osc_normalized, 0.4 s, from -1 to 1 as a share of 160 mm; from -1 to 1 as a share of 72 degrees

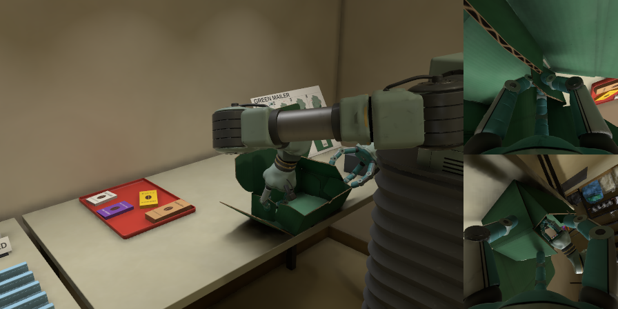R 427 -121 881, 23 81 -54, -41 58 70, 85, tips 0 -50 146, 43 25 146, -46 26 146. L 516 113 831, 34 2 -94, -6 100 0, 0, tips 0 8 145, 1 -5 145, -8 -2 145. Base. Camera -221 874 1367, 72 -61 -33, -65 -76 -3

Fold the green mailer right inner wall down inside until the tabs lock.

[-0.016, 0.063, -0.058, -0.109, -0.161, -0.043, -0.18, 0.000, 0.000, 0.000, 0.000, 0.000, 0.000, 0.014, -0.002, 0.006, 0.000, 0.000, 0.000, 0.000, 0.000, 0.000, 0.68, 0.000, 0.000, 0.000, 0.000, 0.000, 0.000, 0.000, 0.000, 0.000, 0.000, 0.000, 0.000]
